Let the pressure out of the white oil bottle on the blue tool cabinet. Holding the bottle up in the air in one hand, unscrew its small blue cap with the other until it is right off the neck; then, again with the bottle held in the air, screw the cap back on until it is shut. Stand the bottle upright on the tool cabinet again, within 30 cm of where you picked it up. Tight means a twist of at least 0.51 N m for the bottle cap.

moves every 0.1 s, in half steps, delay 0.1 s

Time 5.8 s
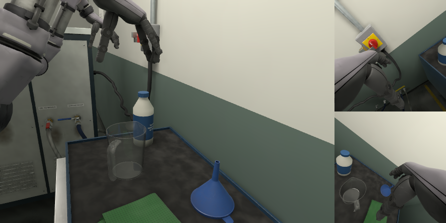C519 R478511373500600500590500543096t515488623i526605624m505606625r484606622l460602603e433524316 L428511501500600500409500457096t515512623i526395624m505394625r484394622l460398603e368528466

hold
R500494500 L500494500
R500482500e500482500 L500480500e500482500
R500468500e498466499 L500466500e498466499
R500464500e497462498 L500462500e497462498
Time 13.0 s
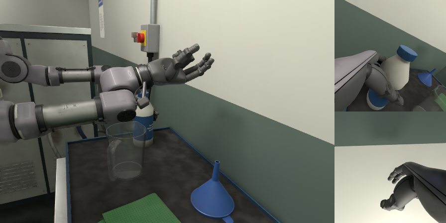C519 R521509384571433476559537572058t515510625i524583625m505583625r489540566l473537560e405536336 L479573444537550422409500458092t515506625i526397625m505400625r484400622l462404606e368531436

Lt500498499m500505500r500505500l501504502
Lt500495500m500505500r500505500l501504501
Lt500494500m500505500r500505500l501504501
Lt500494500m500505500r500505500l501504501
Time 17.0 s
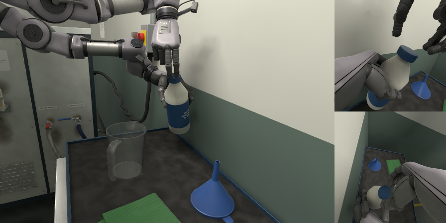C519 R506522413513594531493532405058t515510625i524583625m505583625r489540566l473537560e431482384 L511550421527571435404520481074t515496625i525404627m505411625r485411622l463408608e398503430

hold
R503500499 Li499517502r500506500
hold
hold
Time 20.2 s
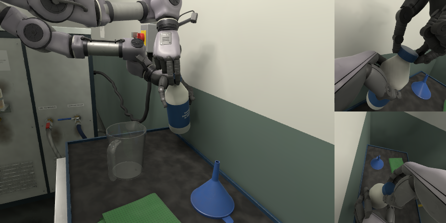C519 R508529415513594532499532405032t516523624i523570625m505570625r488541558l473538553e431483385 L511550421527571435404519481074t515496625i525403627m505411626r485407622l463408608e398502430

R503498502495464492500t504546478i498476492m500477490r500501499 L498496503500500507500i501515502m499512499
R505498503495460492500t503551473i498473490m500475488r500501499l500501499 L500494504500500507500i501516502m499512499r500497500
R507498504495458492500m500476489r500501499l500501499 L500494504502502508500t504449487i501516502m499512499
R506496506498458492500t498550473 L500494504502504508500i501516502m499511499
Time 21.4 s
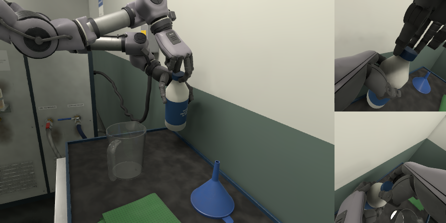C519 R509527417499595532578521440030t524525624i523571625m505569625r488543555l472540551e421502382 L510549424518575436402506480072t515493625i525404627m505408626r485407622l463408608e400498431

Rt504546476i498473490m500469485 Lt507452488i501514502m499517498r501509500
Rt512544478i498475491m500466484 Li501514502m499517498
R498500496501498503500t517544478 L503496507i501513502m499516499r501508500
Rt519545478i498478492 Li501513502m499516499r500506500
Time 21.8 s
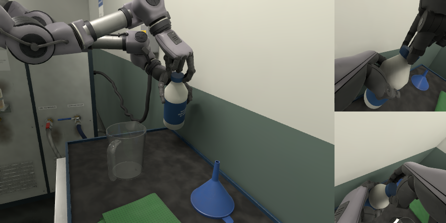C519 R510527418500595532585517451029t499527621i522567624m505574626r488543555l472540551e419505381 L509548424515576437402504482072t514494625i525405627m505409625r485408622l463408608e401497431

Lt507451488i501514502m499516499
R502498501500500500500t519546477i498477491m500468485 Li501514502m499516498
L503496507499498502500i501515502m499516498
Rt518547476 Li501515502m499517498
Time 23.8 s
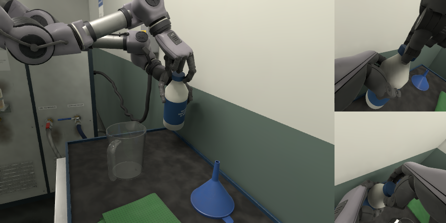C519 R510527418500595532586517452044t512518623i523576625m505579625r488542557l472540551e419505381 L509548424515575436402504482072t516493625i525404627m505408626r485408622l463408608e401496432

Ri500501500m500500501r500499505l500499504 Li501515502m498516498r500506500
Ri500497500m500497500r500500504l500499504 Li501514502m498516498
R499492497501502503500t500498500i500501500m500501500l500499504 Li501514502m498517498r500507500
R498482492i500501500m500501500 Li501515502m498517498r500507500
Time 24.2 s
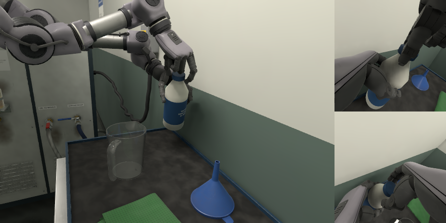C519 R510527418499595532586517452054t515513624i524582625m505582626r489540565l473538558e419505381 L509548424515575436402503482072t516493625i525404627m505408626r485408622l463408608e401496432

R498470487 Lt504452488i501515502m498517498r500507500
R499466486 Li501515502m498517498
R502470489 Li501514502m498517498
R503484495 Li501514502m498517498
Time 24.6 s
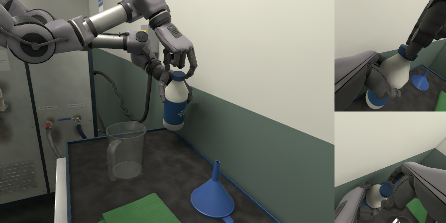C519 R509522416499595533585518451057t514511624i524583625m505583626r489540566l473538560e420504381 L509549424514575436402503482072t516493625i525404627m505408626r485408622l463408608e401496432

Li501514502m498517498
Li501514502m498517498
Li501515502m498517498
R500500500501506503500 L502496501501498498500i501515502m498517498
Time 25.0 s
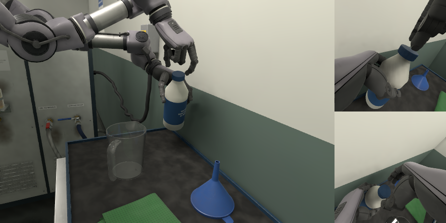C519 R509520415499595532585518451057t514511624i524583625m505583626r489540566l473538560e421503381 L509549424515575436402503482072t515493625i525404627m505408626r485408622l463408608e401496432

R500500500500516504500 L502496501499498497500i501515502m498517498
R498500499499530506500 L501498498499500495500i501514502m498517498
R496500500499544509500 L501498498499500495500i501514502m498517498
R494502499500558512500 L501498498498500492500i501514502m498517498
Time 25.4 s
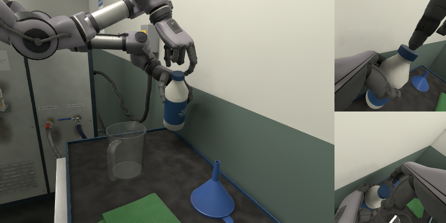C519 R509520415500595532579520442057t514511624i524583625m505583626r489540566l473538560e421501382 L509548424516575435402505481072t515493625i525404627m505408626r485408622l463408608e401498431

R495502497501572514500 L502498497497500489500i501514502m498517498
R493502496502580515500 L502500497498502487500i501515502m498517498
R490502494504584516500 L500500496499502486500i501515502m498517498
R489504496506574513500 L502498497498500487500i501514502m498517498
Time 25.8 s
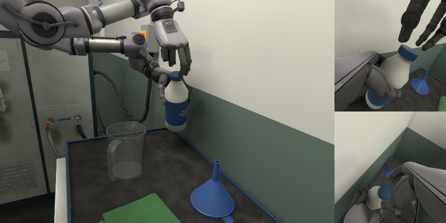C519 R508521414506595532541527413057t514511624i524583625m505583626r489540566l473538560e426492384 L509549423521572434402511481072t515493625i525404627m505408626r485408622l463408608e399501431

R493502496504556509500 L501500498497500489500i501514502m498517498
R497502498503538507500 L500498500498500492500i501514502m498517498
R498498499502522504500 L499498502499500495500i501514502m498517498
R497500501502512501500 Li501515502m498517498
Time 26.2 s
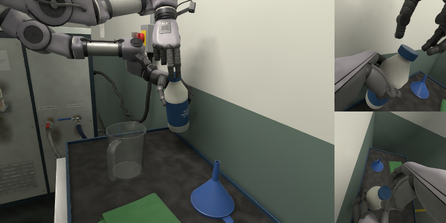C519 R506521414513594531498531405057t514511624i524583625m505583626r489540566l473538560e431483385 L509549422527569433404519481072t515493625i525404627m505408626r485408622l463408608e397504431

Lt504452488i501515502m498517498
Li501514502m498517499
Li502514502m498517499
L500496500i502514502m498517498r500508501
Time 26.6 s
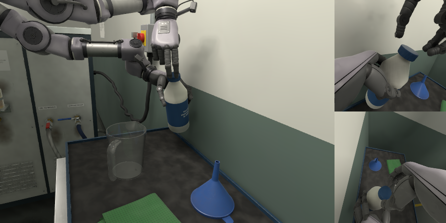C519 R506522414514594531493532405057t514511624i524583625m505583626r489540566l473538560e431482385 L509549422527568432404520481072t515493625i525404627m505408626r485408622l463408608e396505431

Li502514502m498517498
Lt505452488i502514502m498517498
R501502503 L501496503i502514502m498517498r500508500
R497508510502502501500 L500494507i502514502m498517498r500507500
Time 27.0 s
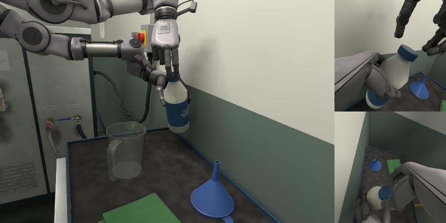C519 R506522414514594531493532405057t514511624i524583625m505583626r489540566l473538560e431482385 L509549422527568432404520481072t515493625i525404627m505408626r485408622l463408608e396505430

R496516514t501502500i500499500m500499500 L499494509i502514502m498517498r500507500
R501524514501500498500t501508500i500496500m500496499r500500499l500500499 Li502514502m498517498
R503526511t500502500i500499500m500498500r500500501l500499500 Li502514502m498517498r500508500
R503522507t500503500i500499500m500498500 Li502514502m498517498r500508500
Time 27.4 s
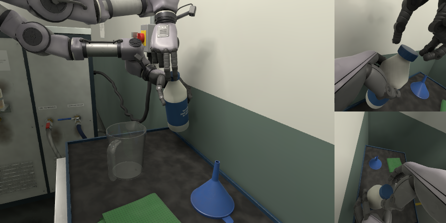C519 R506525416514594531493532406053t515513624i524582625m505582625r489540565l473538559e431481385 L509549423527568432404520481072t515493625i525404627m505408626r485408622l463408608e396506431

R502512504t501515498i499492499m500492499r500500499l500500499 Li502514502m498517498r500508500
Rt500500501i500499500m500499500r500501500l500501500 Li502514502m498517498r500508500
R502500501t500496500i500500501m500501500r500500501 Li502514502m498517498r500508500
Rt499493500i500503500m500503500r500500501l500500501 Li502514502m498517498r500508500
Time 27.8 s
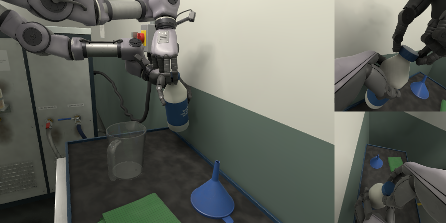C519 R506528417514594531493532406040t515521624i523576625m505576625r489540565l473538559e431481386 L509549423527568432404520481072t515493625i525404627m505408626r485408622l463408608e396506431

Rt500499500i500495500m500495500 Li502514502m498517498r500508500
Rm500495500 Lt506452488i502514502m498517498r500508500
Rt500501500i500495500m500496500 Li502514502m498517498r500508500
Ri500495500m500495500 Li502514502m498517498r500508500
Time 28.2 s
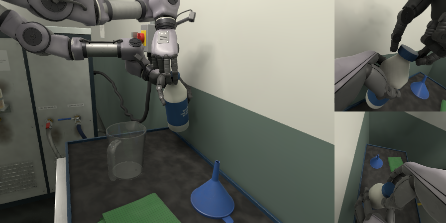C519 R506528417514594531493532406044t515516625i523575625m505575625r489540566l473538560e431481386 L509549423527568432404520481072t515493625i525404627m505408626r485408622l463408608e396506431

Ri499495500 Li502514502m498517498r500508500
Ri500495500m500496500 Li502514502m498516498r500508500
Ri500497500m500495500 Lt504452488i502514502m498516498r500508500
Ri500500499 Li502514502m498516498r500508500
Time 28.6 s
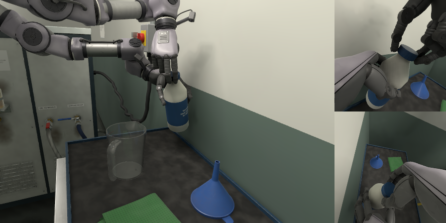C519 R506528417515594531493532406039t515516624i523570626m505570625r489540566l473538560e431481386 L509549423527568432404520481072t516493625i525404627m505408626r485409622l463408608e396506431

Rt500501500i500498500m500501500 Li502514502m498516498r500508500
Rt501522496i499489498m500492497r500500498l500500499 Li502514502m498516498r500508500
Rt504541487i498479494m500482492r500500497l500500497 Li502514502m498516498r500508501
Rt505548480i498474490m500477489r500500497 Li502514502m498516498r500508501
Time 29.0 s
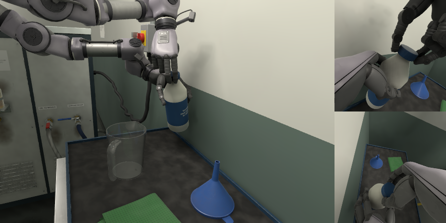C519 R506528417514594531493532406035t515518624i522568626m505569625r489540566l473538560e431481386 L509549423527568432404520481072t515493625i525404627m505408626r485408622l463408608e396505431

Rt505547479m500477489r500500497l500500497 Li502514502m498516498r500508500
Rt506551476i498470488m500473488r500500497l500500498 Li502514502m498516498r500507500
Rt507552474i497469487m500472487r500500497l500500498 Li502514502m498516498r500507500
Rm500472486r500500497l500500498 Li502514502m498516498r500507500
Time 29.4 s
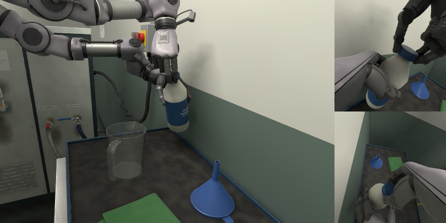C519 R506528417515594531493532406031t515521624i522567625m505568625r489540562l473538556e431481386 L509549423527568432404520481072t515493625i525404627m505408626r485408622l463408608e396506431

Rt507552473m500473486r500501497l500501498 Li502514502m498516498r500507500
Li502514502m498516498r500507500
Rr500501498l500501498 Li502514502m498516498r500507500
Li502514502m498516498r500508500
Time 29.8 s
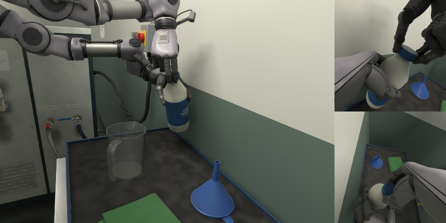C519 R506528417515594531493532406031t515521624i522567625m505567625r488541558l473539553e431481386 L509549423527568432404520481072t515493625i525404627m505408626r485408622l463408608e396506431

R499498502 Li502514502m498516498r500508500
Rr500501499l500501499 Li502514502m498516498r500508500
Lt506452488i502514502m498516498r500508500
Li502514502m498516498r500508500
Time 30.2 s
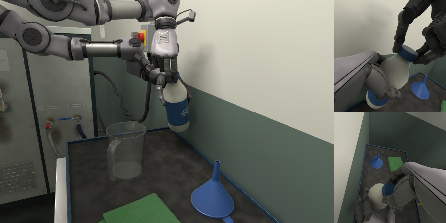C519 R506528417515594531493532406031t515521624i522567625m505567625r488542557l472539552e431481386 L509549423528568432404520481072t514493625i525404627m505408626r485408622l463408608e396506431

R502498501500498500500 Li502514502m498516498r500508500
R502498501500490500500 L502498501501500503500i502514502m498516498r500508500
R503498502499482497500 L501498503i502514502m498516498r500507500
R502498504498472496500 L501496503501500505500i502514502m498516498r500507500
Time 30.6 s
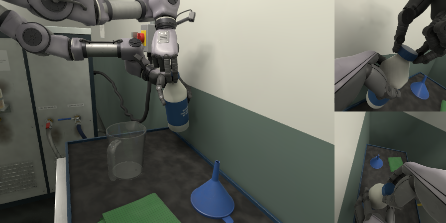C519 R506528417513594531497532405031t515521624i522567625m505567625r488543556l472540551e430482386 L509549423527568432404519481072t515493625i525404627m505409626r485408622l463408608e396506431

R502496504496466495500 L501496503502500508500i502514502m498516498r500508501
R505496503497462493500 L501494503502500508500i502514502m498516498r500508501
R505498503497458493500 L501496503500500507500i502514502m498516498r500507500
R502498504497458493500 L500496504500500507500i502514502m498516498r500506500
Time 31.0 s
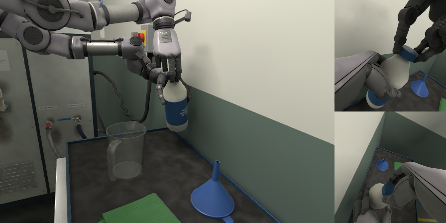C519 R507527417510594532517530406031t515521624i522566625m505567625r488543556l472540551e428487386 L508548424525570433403516481072t515493625i525404627m505408626r485408623l463408608e396505431

R502496504498458492500 L501494505502500508500i502514502m498516498r500506500
R503496502498458492500 L501494505502500508500i502514502m498516498r500507500
R503498502498456492500 L501496503502498508500i502514502m498516498r500507500
R503498502499450490500 L500496504501498510500i502514502m498516498r500507500
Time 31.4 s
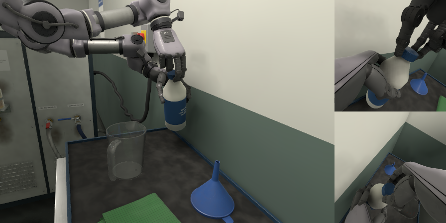C519 R507527418505595532546526415031t515521624i522567625m505567625r488543556l472540551e424494385 L508548425521571433402511481072t514493625i525404627m505408626r485408622l463408608e397503431

R502498504502444489500 L499496506501500510500i502514502m498516498r500508501
R502496504502440489500 L499494509501500510500i502514502m498516498r500508501
R502496504500444488500 L500494507501500510500i502514502m498516498r500508500
R502498501501464491500 Li502514502m498516498r499506500
